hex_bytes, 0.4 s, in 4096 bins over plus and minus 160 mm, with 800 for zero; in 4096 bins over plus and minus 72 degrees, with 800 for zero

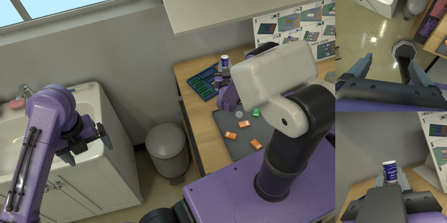R 126 899 851, 6 3 100, 100 0 -6, 31. L -295 623 321, 0 100 0, 92 0 40, 94. Base. Camera 1827, -12 82 56, 99 14 0

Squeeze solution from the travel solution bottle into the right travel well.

800800800800800800FD2800800800800800800000800800800
